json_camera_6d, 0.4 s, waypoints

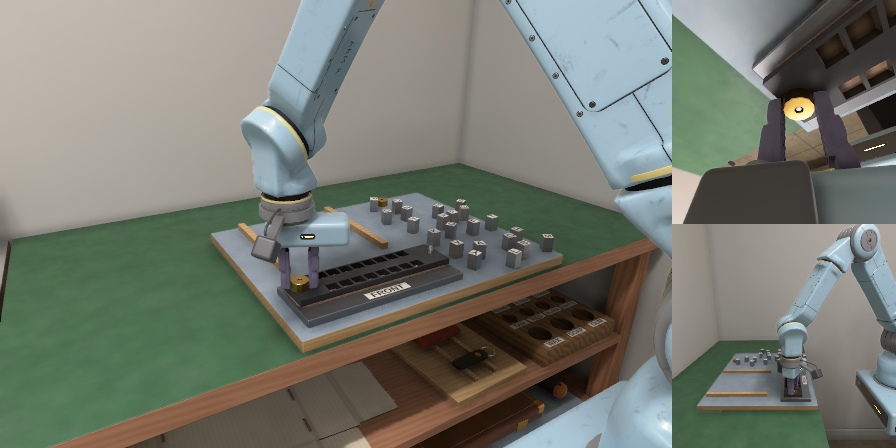R -61 72 638, 0 93 38, 100 -2 5, 25. Camera 363, 0 -93 -37
{"arm": {"position": [-0.061, 0.072, 0.638], "rotation": [-0.051, -0.375, 0.926, 0.999, -0.022, 0.046], "gripper": 0.025}}

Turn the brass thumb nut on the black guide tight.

{"arm": {"position": [-0.057, 0.069, 0.647], "rotation": [0.745, -0.255, 0.617, 0.667, 0.280, -0.690], "gripper": 0.015}}
